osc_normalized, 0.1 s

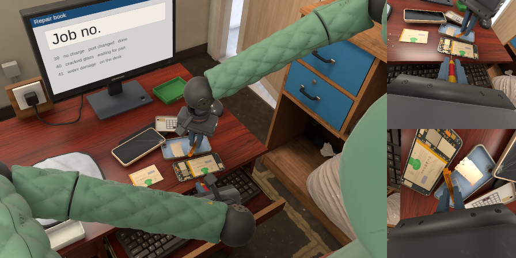R 688 -203 32, 5 -2 -100, 79 61 3, 11. L 529 -126 53, 85 -19 -49, -22 -98 0, 13. Base. Camera 95 211 824, 58 -40 -71, -53 -85 4

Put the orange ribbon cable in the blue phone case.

[0.031, -0.005, -0.002, -0.011, -0.006, 0.217, 0.81, 0.000, 0.000, 0.000, 0.000, 0.000, 0.000, 1.00, 0.000, 0.000, 0.000]
